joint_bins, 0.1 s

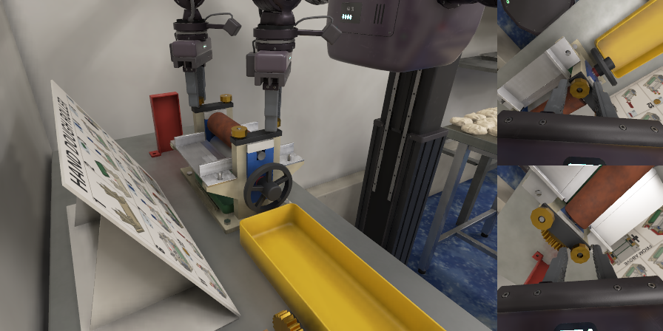R joints 118 30 -117 105 -72 20 21, 472 -124 200, 0 0 -100, 63 78 0, 37. L joints 133 20 -128 119 -53 25 -36, 404 77 199, 0 0 -100, 64 76 0, 37. Torso joints 786. Base. Camera 696 526 391, -42 -78 -47, -88 48 -1

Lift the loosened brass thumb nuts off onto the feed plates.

126 128 129 128 127 127 174 85 128 128 128 128 128 128 83 85 128 128 128 128
